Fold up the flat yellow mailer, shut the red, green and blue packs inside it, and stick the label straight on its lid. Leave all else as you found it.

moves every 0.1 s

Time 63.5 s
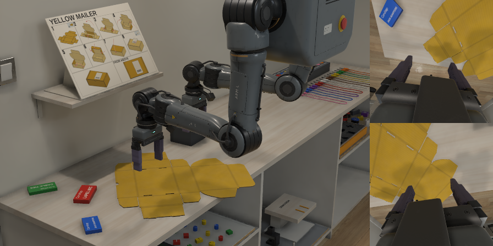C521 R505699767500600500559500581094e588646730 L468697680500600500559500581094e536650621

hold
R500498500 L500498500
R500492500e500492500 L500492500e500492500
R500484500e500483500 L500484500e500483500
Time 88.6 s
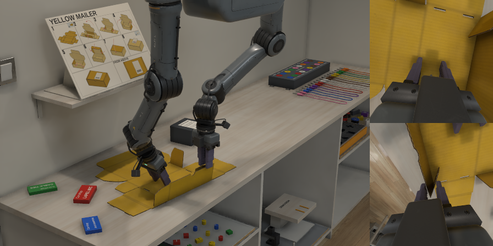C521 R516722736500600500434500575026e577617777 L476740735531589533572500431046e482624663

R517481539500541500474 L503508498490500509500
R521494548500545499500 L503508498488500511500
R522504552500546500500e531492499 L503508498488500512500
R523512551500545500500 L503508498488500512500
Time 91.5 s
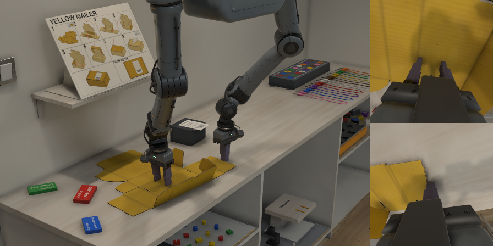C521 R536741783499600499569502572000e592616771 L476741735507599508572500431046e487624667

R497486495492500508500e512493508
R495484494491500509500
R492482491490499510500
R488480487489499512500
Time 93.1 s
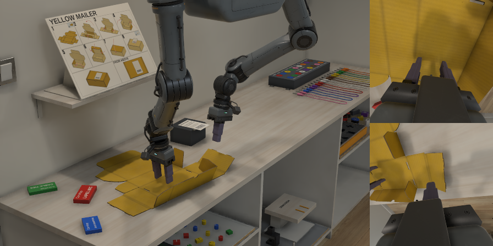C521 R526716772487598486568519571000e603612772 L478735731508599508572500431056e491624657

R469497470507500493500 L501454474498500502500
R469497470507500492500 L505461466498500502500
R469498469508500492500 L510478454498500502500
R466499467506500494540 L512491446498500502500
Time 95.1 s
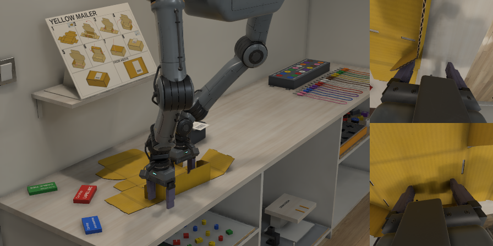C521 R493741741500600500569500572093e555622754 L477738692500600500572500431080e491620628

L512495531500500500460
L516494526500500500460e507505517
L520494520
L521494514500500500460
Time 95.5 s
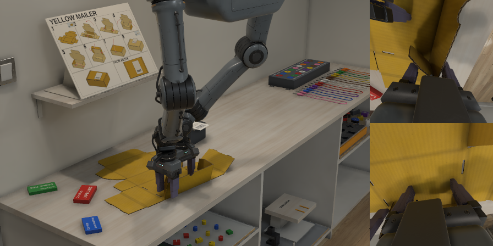C521 R493741741500600500569500572093e556623754 L483736704500600500572500431050e493622636

L516493509500500500460
L511494506500500500490
L505498501500500500490
L501500499500500500466
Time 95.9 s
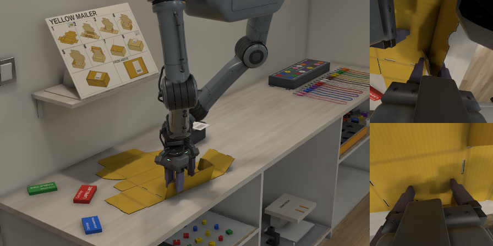C521 R493741741500600500569500572093e556622754 L488734708500600500572500431031e494622637

hold
hold
hold
hold
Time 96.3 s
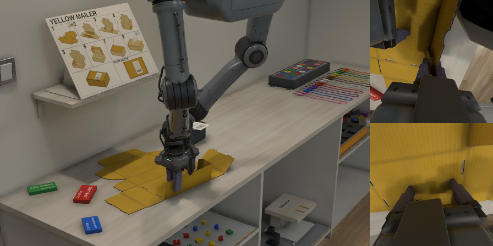C521 R493741741500600500569500572093e556623754 L488734708500600501572500431020e494622637

R503508498500500500500
hold
hold
L500500498500500500500
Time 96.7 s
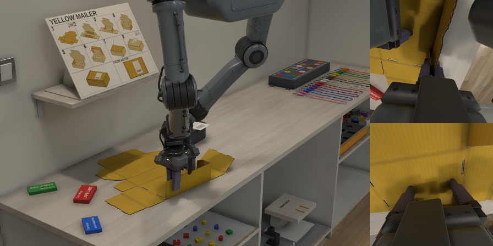C521 R493741741500600500569500572093e556623754 L487733709499600502572502431014e494622637

hold
hold
hold
L501500498499500499513
hold
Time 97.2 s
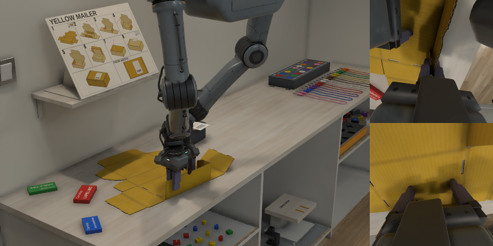C521 R493741741500600500569500572093e556623754 L487733709499600502572502431014e494622637

hold
hold
hold
hold
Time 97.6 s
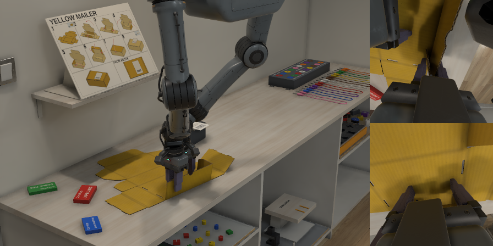C521 R493741741500600500569500572093e556622754 L487734708499600501572501431027e494622637

L499491499499500500497
L498469498
L491456497499495499500
L474464496499481499500
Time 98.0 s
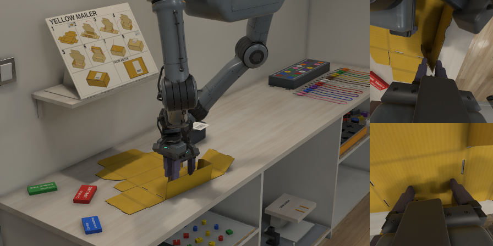C521 R493741741500600500569500572093e556622754 L484720708500600500577500436024e494621631

L466479497500474500500
L480491497500484500500e496499496
L495498499e478501494
Le472501495
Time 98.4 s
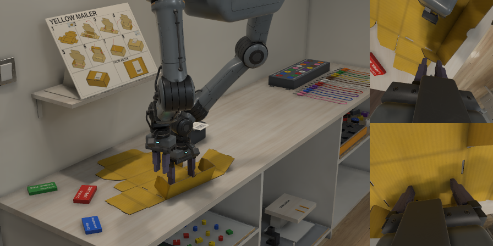C521 R493741741500600500569500572093e556622754 L477717707500600500588500453024e492620628

L500500499500500500503e473500496
Le474500498
Le474500500
Le474499502
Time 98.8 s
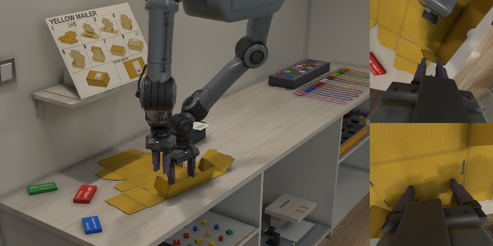C521 R493741741500600500569500572093e556623754 L477716707499600500588501453027e480620627

L500501498500499499473e475498504
L483501496500488499500e489499501
L459501495500473500500
L448506500500464500500
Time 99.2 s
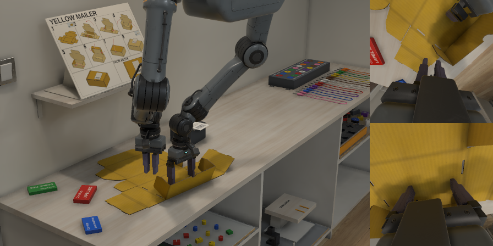C521 R493741741500600500569500572093e556623754 L465717706500600500598500478013e475620627

L447512507500462500500
L449516514500462500500
L450518518500462500500
L456524519500462501500
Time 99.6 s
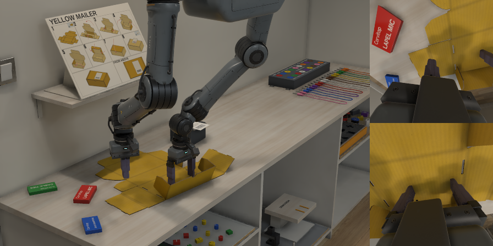C521 R493741741500600500569500572093e556623754 L443725713501600501593499536000e479623641

L461531519499463501500
L472533515499471501500
L484530510500482501500
L495523503500491501500
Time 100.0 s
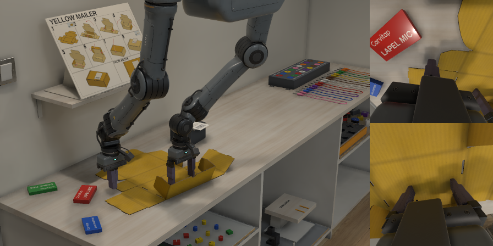C521 R493741741500600500569500572093e556623754 L433739718500600500573500569000e472623662

L500513501
L503507500500500500500
L504504501500500500500
L504502503
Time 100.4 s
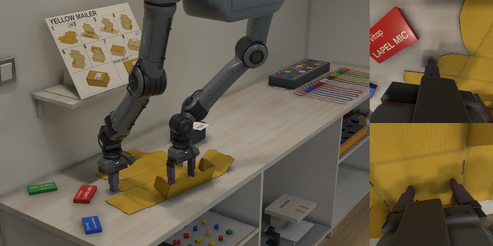C521 R493741741500600500569500572093e556622754 L434742720500600500572500570000e470622667

L505501503
L505500503
L504500502
L505498503501500498500
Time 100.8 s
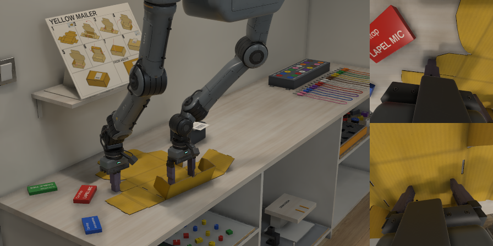C521 R493741741500600500569500572093e556623754 L435742721500600500572501570000e471622668

L504494502504500496500
L505491503506501493500
L505489503507501492500
L506486504509500491500e503502489
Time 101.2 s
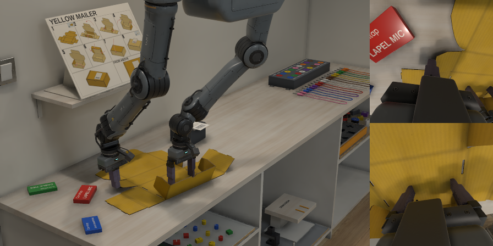C521 R493741741500600500569500572093e556623754 L435738721507600507572490569000e472623664

L508484506510500490500
L511482509510501489500
L515482512511501488500
L518484515511500488500
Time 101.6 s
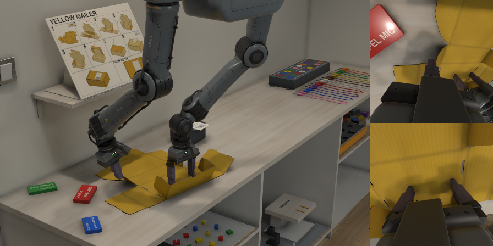C521 R493741741500600500569500572093e556622754 L439729725524594523568466565000e474623662

L521487517510500490500
L523492519507500493500
L524498521504500496500
L524505520500500500500
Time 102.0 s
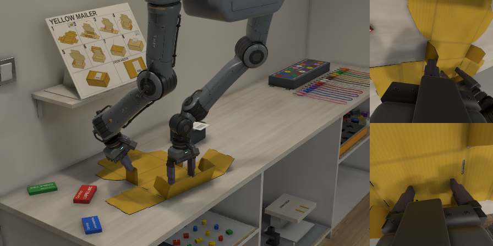C521 R493741741500600500569500572093e556622754 L448726734532589531564455562000e477623666

L521509518496500504500
L518515515492500508500
L514519512489500512500
L509520506487500514500
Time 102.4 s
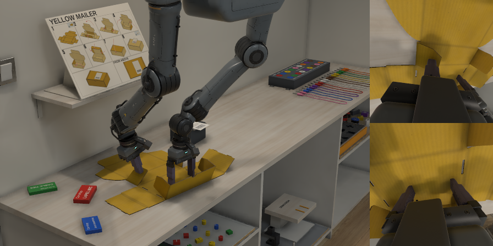C521 R493741741500600500569500572093e556622754 L455732740522595521569470566000e480623670

L503519501487500514500
L499515498490500512500
L498510497494500507500
L498499497497512503500
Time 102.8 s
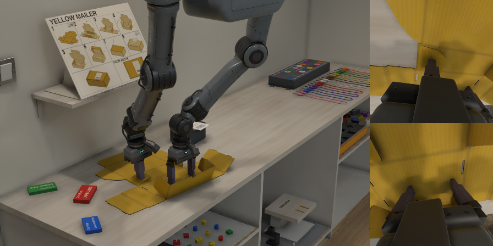C521 R493741741500600500569500572093e556622754 L456739741506600505573492567000e477621677

L499486499499529501540
L500480498500539500540
L499479497500541500540
L496480496500541500540
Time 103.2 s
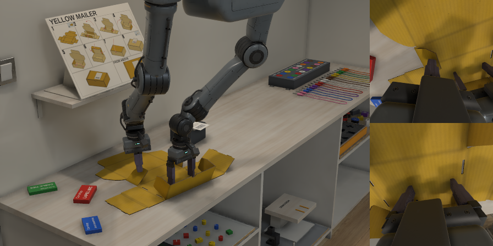C521 R493741741500600500569500572093e556622754 L455730740506600501599493516000e473622670

L493482494500541500540
L490483492499541500540
L488485489499540500540
L488487489500540499540
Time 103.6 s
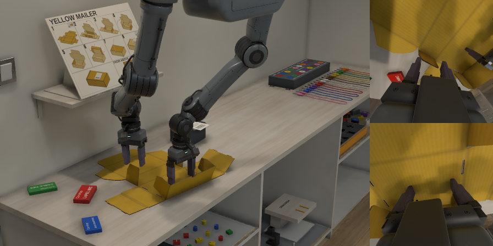C521 R493741741500600500569500572093e556622754 L451723736505600497589494455058e465621665

L487488489500540499540
L491491492500528500529
L496496496499511500500
hold
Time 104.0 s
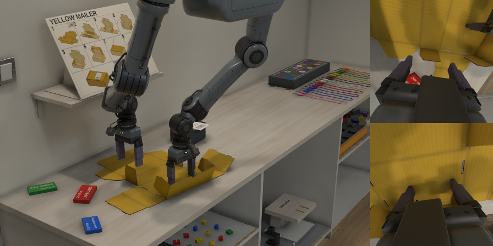C521 R493741741500600500569500572093e556622754 L447719734504600495569493428094e458620663

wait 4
L500501498
hold
hold
hold
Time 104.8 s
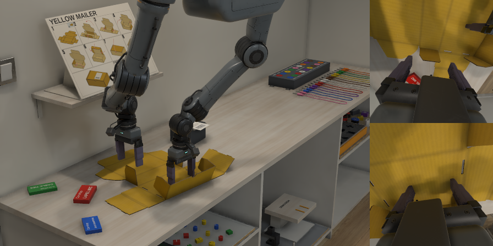C521 R493741741500600500569500572093e556622754 L447720734505600495569493428094e458620664

L500513499
L500525499
L501529499
L501528499
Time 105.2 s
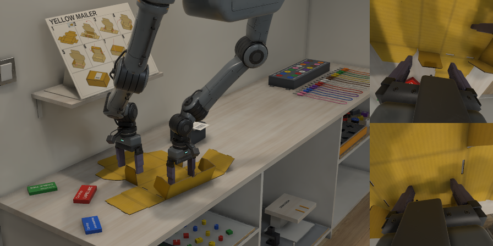C521 R493741741500600500569500572093e556622754 L448729734505600494569493428094e458619669

L502518497
L505507494
L506501491
L505498492
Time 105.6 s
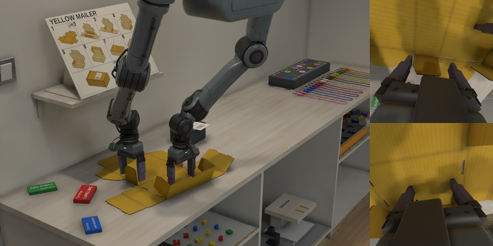C521 R493741741500600500569500572093e556622754 L450733732505600495569493428094e459619671

L505494492500500499500
L509490490499500498500
L511487486497500498500
L515485483497500498500
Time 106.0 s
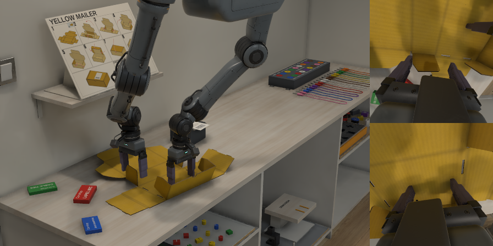C521 R493741741500600500569500572093e556622754 L452729730506600494569492428094e460620664

L517484481496500497500
L519486477495500496500
L522489476495500495500
L523493474495501496500
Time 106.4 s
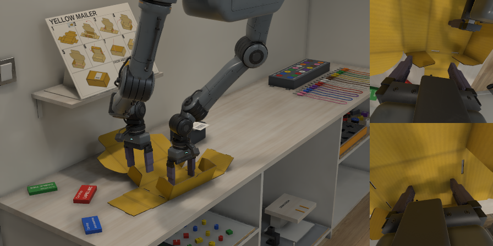C521 R493741741500600500569500573093e556622754 L458721723509599491569487429094e464622655

R503508500 L523500474496501497500
L522505477
L519510481498500498500
L514514485499500499492
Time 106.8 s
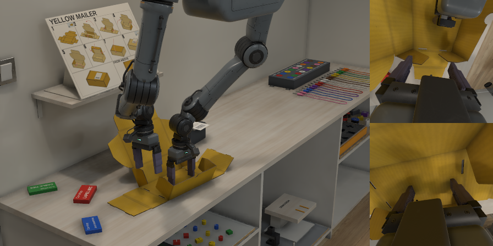C521 R493741741500600500569500573093e556622754 L466720716509599490569487429094e467622647

L509515490501500501500
L505515493503500502474
L501515497503500502500
L497512501504501503473
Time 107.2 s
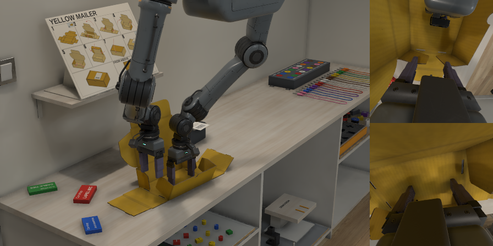C521 R493741741500600500569500573093e556622754 L468722714502600497570496428066e464621641

L495511503504500503500
L496510502504500503500
hold
hold
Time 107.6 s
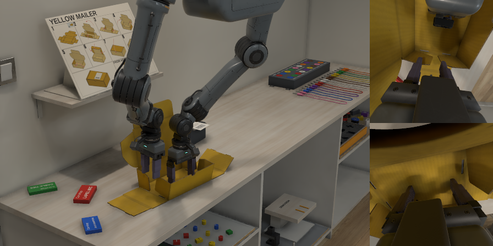C521 R493741741500600500569500573093e556622754 L467724715497600503569505428046e461620639

hold
L498509500501497500481
L498508500502495501500
L498508499501497501500
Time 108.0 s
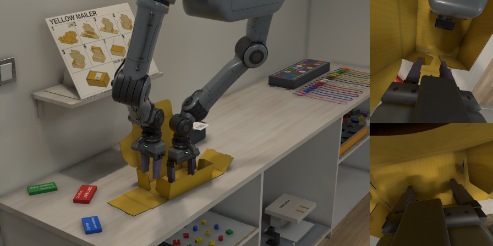C521 R493741741500600500569500573093e556622754 L467724716495600505572507431047e461620638

hold
hold
hold
hold
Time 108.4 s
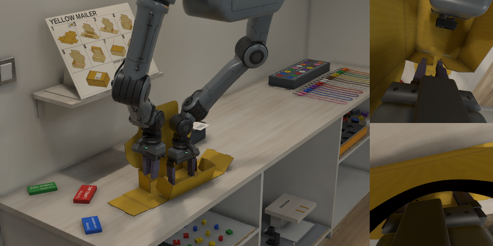C521 R493741741500600500569500573093e556622754 L467725716495600505572508431027e461620639

L498504499
hold
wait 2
L499504499
hold
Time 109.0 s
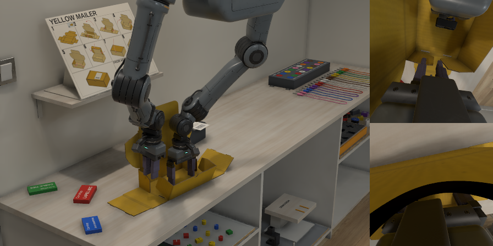C521 R493741741500600500569500573093e556622754 L467725716495600505572508431027e461620639

hold
hold
L497501501494499495503
L495498503490499490516
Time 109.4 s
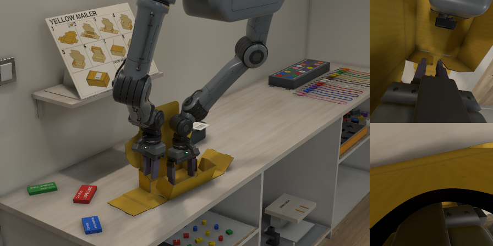C521 R493741741500600500569500573093e556622754 L467725715495600504572506431027e462620640

L494497504489500488500
L495498502489500489528
L498502501491500491500
L503506497494500494516
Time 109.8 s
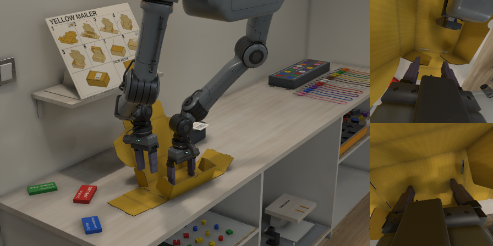C521 R493741741500600500569500573093e556622754 L464721718511599489572484432056e467623651

L507507493497500496500
L509509491498500497515
L509508490
L509509490498500497511
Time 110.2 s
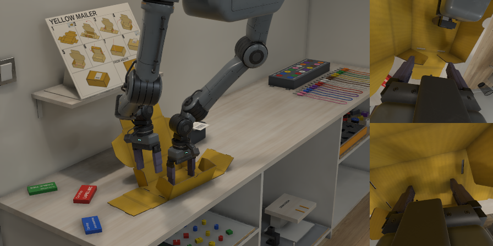C521 R493741741500600500569500573093e556622754 L466720716512598488572483433084e469623649

L508507491499500498500
L508508491
L508507491499501498500
L506506493
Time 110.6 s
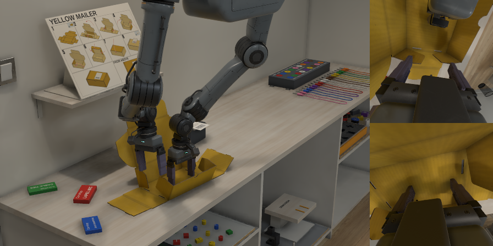C521 R493741741500600500569500573093e556623754 L469720713511599489572484433094e469623645

L504505495499500498500
hold
hold
L502507497500501499500
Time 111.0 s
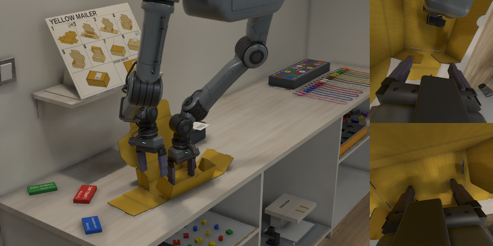C521 R493741741500600500569500573093e556622754 L470721712512599489572484433094e469623645

L502509497501501501492
L501510498502500503500
L499511500504500504475
L497511502505500504500
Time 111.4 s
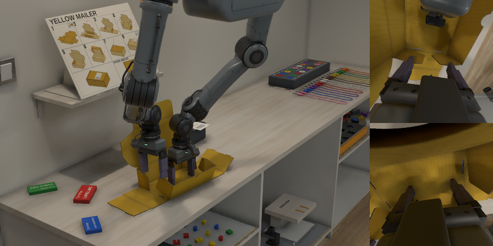C521 R493741741500600500569500573093e556622754 L470723712505600494573492432078e466622641

L497509502505500504469
L498509501505500505500
L498508501505501504500
L499507500503501502500
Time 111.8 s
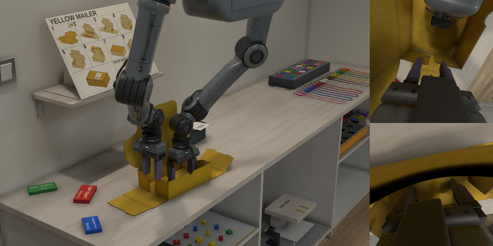C521 R493741741500600500569500573093e556622754 L468724714498600502573503432047e462620639

hold
hold
R504486500500501500460 L501506498499500500496
R505464501500501500460
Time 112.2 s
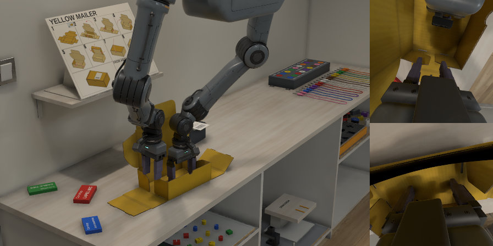C521 R494741741500600500569500572093e559623755 L468724714497600503573504432047e462620638

R507449505500500500460 L502507498
R509444510
R520455521498500501500e544496508
R535478536495500505460e549491513
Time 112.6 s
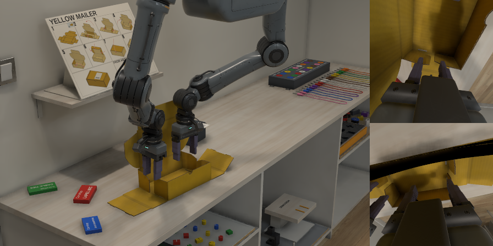C521 R498717745499600499569502572069e578622760 L468724714497600503573504432042e462620639

R545495546492500507460e550486517
R548501548491499508460
R546504547491499509460
R546508546491500509460
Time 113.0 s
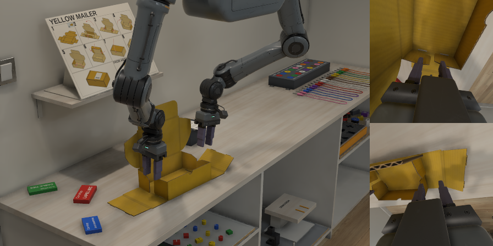C521 R518716766487598486567520571029e598615768 L468724714497600503573504432042e462620639

R545514545490500509471
R542522543490499509500
R531530533493500508500
R515539515496500505500 L501505498500500499500
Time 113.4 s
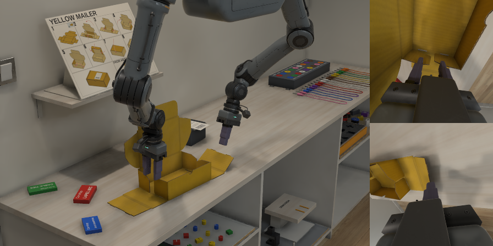C521 R534724784476593473564536568000e601611776 L468724714496600502573504432042e462620639

R502544500497500503500e460512506
R492527491
R485504484500500500540
R484485480498500501540
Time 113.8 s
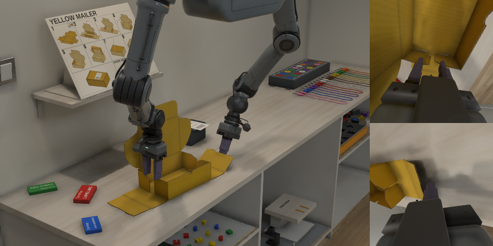C521 R532736782472591470562542567000e590615776 L468724714497600503573504432042e462620638

R484472482496500504540
R486471485496500504540
R486478485498500501540
R486485484499500500540
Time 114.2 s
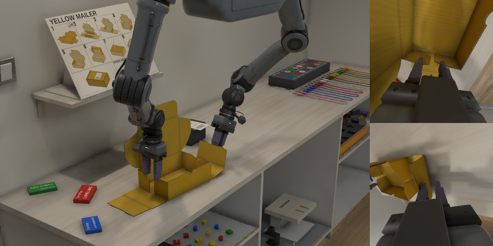C521 R525725775468588466560547565029e597613774 L468724714497600503573504432042e462620638

R485490483500500500537
R483494482
R481497480
R480501478
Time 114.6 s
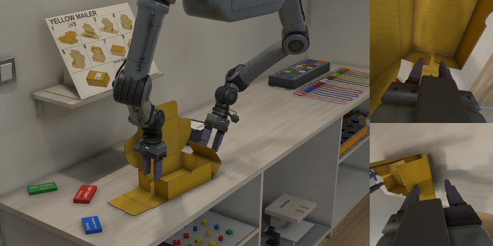C521 R519722768468589466560547565066e597615771 L468724714497600503573504432042e462620638

R479504478500500500491
R478506476501500499500
R476507474504500496486
R479508477509500491500
